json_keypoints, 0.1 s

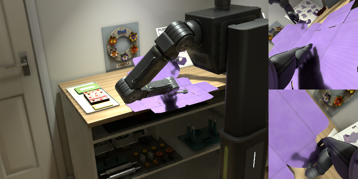R 599 -178 944, -40 -1 -92, 92 2 -40, 28, tips 13 11 90, 13 69 91, 5 36 62, -8 34 56, -18 33 50. L 369 30 818, 11 -6 -99, -85 51 -13, 27, tips 47 -87 63, 23 -122 81, 4 -131 82, -15 -123 81, -34 -105 70. Base. Camera -880 991 1597, 79 -47 -40, -53 -84 -7
{"right": {"points": [647.2, -176.8, 1054.2, 576.7, -178.8, 954.1, 621.0, -178.0, 934.6], "thumb": [13.1, 11.4, 90.4], "index": [12.9, 68.6, 91.0], "middle": [5.0, 36.1, 62.3], "ring": [-8.2, 34.1, 55.5], "little": [-17.5, 32.6, 49.7]}, "left": {"points": [355.2, 38.1, 936.7, 348.7, 42.2, 814.7, 388.7, 18.4, 820.7], "thumb": [46.6, -86.8, 62.7], "index": [22.6, -121.5, 80.5], "middle": [3.8, -131.3, 81.8], "ring": [-14.9, -122.9, 80.9], "little": [-33.7, -104.5, 70.2]}, "base": [0.0, 0.0, 0.000]}

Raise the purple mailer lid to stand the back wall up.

{"right": {"points": [603.9, -172.4, 1103.2, 533.1, -173.9, 1003.5, 576.3, -173.0, 984.1], "thumb": [13.1, 11.3, 90.2], "index": [13.9, 65.6, 91.0], "middle": [4.9, 35.9, 62.1], "ring": [-8.3, 34.2, 55.5], "little": [-17.3, 32.7, 49.6]}, "left": {"points": [354.5, 37.9, 931.7, 349.3, 41.1, 809.8, 387.1, 18.7, 815.7], "thumb": [46.2, -87.4, 62.1], "index": [22.7, -120.2, 81.7], "middle": [2.9, -128.0, 86.3], "ring": [-13.9, -120.5, 83.7], "little": [-34.1, -104.4, 70.6]}, "base": [0.2, 0.0, 0.000]}
